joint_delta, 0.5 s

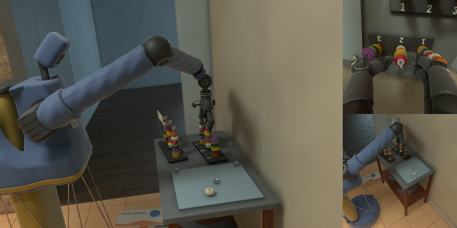R joints 117 3 -120 81 -66 31 69, 834 109 158, 0 -1 -100, -16 99 -1, 33, tips 0 -28 177, 15 27 178, -15 27 178. Torso joints 614. Base. Camera 556 -1370 736, 5 95 -31, 99 -8 -9

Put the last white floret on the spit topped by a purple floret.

R523505513504480518494502t500498500i500501500m500501500
